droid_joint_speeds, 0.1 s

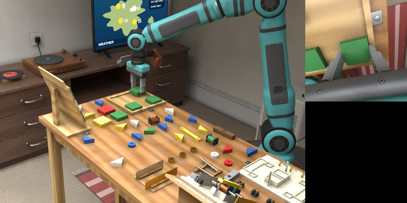R joints 45 8 109 0 64 128, 512 -450 37, -1 1 -100, 12 -99 -1, 52. Base. Camera 1343 897 702, -51 -75 -42, -83 55 3

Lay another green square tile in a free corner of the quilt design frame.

[0.02, 0.02, 0.01, 0.00, -0.03, -0.02, 0.62, 0.000, 0.000, 0.00]
